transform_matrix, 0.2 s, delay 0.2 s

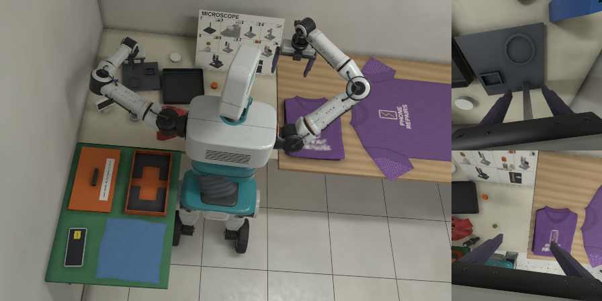R 376 -227 362, 0 0 -100, 0 -100 0, 128. L 560 498 51, 38 9 -92, -24 97 0, 80. Base. Camera -817 94 1789, 48 -5 -88, 8 -99 10
right matrix: 1.000 0.000 0.000 0.376 0.000 -1.000 0.000 -0.227 0.000 0.000 -1.000 0.362; gripper: 0.128
left matrix: -0.895 -0.235 0.379 0.560 -0.216 0.972 0.093 0.498 -0.390 0.002 -0.921 0.051; gripper: 0.080
base: 0.000 0.000 0.000

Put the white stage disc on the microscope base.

right matrix: 1.000 0.000 0.000 0.377 0.000 -1.000 0.000 -0.227 0.000 0.000 -1.000 0.362
left matrix: -0.895 -0.235 0.379 0.560 -0.216 0.972 0.093 0.498 -0.390 0.002 -0.921 0.088
